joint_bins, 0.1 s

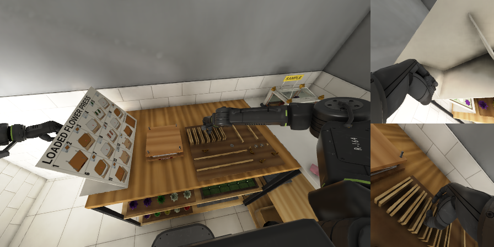R joints 92 51 -116 106 46 -48 73, 555 -202 884, 0 0 -100, 100 9 0, 10, tips 14 23 91, 14 55 92, 5 36 62, -8 34 55, -18 33 49. L joints 73 69 -82 57 151 -70 -91, 548 434 968, 20 -34 -92, -46 80 -39, 0, tips 17 -37 68, 15 -40 104, 5 -37 63, -9 -34 56, -19 -33 51. Torso joints 725. Base. Head -10 46. Camera 134 -12 1396, 69 -12 -72, -17 -99 0

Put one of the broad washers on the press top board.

128 138 125 130 123 126 137 52 129 128 127 128 128 128 128 128 128 128 128 128 128 128 128 128 128 128 128 128 128 128 2 128 128 128 128 128 128 128 128 128 128 128 128 128 128 128 128 128 128 128 128 128
